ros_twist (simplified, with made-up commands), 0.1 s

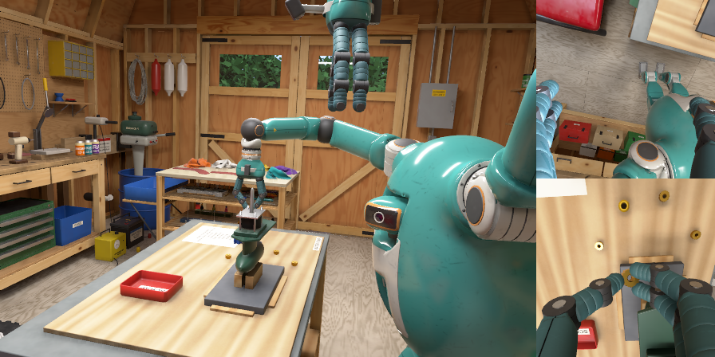R 473 -310 193, 1 1 -100, -98 19 -1, 6, tips 0 -10 144, 12 12 145, -12 14 147. L 305 316 504, 0 0 -100, 0 -100 0, 126, tips 0 75 145, 12 -74 147, -12 -74 147. Base. Camera 384 862 485, 3 -98 -17, -100 -4 5

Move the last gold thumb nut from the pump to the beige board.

right_twist: {linear: {x: 0.007, y: -0.066, z: -0.256}, angular: {x: 0.00, y: 0.00, z: 0.00}}
right_gripper: {position: 0.000}
right_thumb: {thumb_x: 0.000, thumb_y: 0.000, thumb_z: 0.000}
right_index: {index_x: 0.000, index_y: 0.000, index_z: 0.000}
right_middle: {middle_x: 0.000, middle_y: 0.000, middle_z: 0.000}
left_twist: {linear: {x: 0.000, y: 0.000, z: 0.000}, angular: {x: 0.00, y: 0.00, z: 0.00}}
left_gripper: {position: 0.126}
left_thumb: {thumb_x: 0.000, thumb_y: 0.000, thumb_z: 0.000}
left_index: {index_x: 0.000, index_y: 0.000, index_z: 0.000}
left_middle: {middle_x: 0.000, middle_y: 0.000, middle_z: 0.000}
cmd_vel: {linear: {x: 0.000, y: 0.000}, angular: {z: 0.00}}
